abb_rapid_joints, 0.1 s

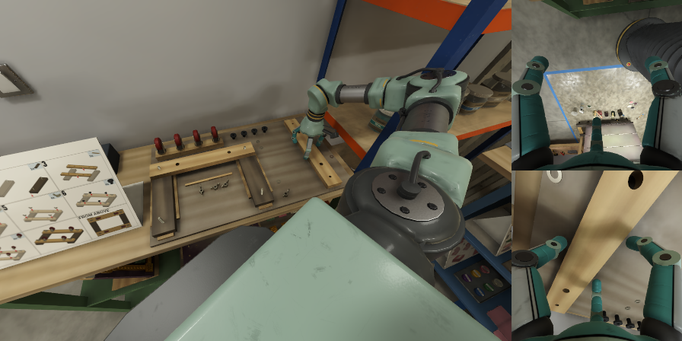R joints 82 86 -105 89 -113 79 95, 352 -593 37, -1 0 -100, 41 91 0, 96, tips 0 -57 147, 48 28 147, -48 28 146. L joints -11 121 12 122 -90 88 -81, 347 395 282, 0 0 -100, 0 -100 0, 142, tips 0 82 147, 71 -41 147, -71 -41 147. Torso joints 435. Base. Head -42 52. Camera 79 -52 603, 45 -41 -79, -68 -74 0
T_ROB_R: MoveAbsJ [81.8,85.9,-104.9,89.4,-113.0,79.4,95.1], vmax, fine, tool0;
T_ROB_R: g_MoveTo 95.9;
T_ROB_R: Set_thumb [0.0,-56.5,146.6];
T_ROB_R: Set_index [48.4,27.9,146.8];
T_ROB_R: Set_middle [-48.1,27.6,146.3];
T_ROB_L: MoveAbsJ [-11.0,121.0,11.8,122.0,-89.6,87.7,-81.2], vmax, fine, tool0;
T_ROB_L: g_MoveTo 142.1;
T_ROB_L: Set_thumb [0.0,82.0,146.6];
T_ROB_L: Set_index [71.1,-41.1,146.5];
T_ROB_L: Set_middle [-71.1,-41.0,146.5];
Set_torso [435.1];
Set_base [0.0,0.0,0.0];
Set_head [-42.5,52.0];

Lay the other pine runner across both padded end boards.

T_ROB_R: MoveAbsJ [80.7,85.4,-105.3,88.8,-112.2,77.3,95.8], vmax, fine, tool0;
T_ROB_R: g_MoveTo 96.3;
T_ROB_R: Set_thumb [0.0,-57.1,146.6];
T_ROB_R: Set_index [48.2,28.6,146.8];
T_ROB_R: Set_middle [-48.4,27.7,146.3];
T_ROB_L: MoveAbsJ [-10.9,120.9,11.8,122.0,-89.6,87.7,-81.2], vmax, fine, tool0;
Set_base [0.1,0.2,0.0];
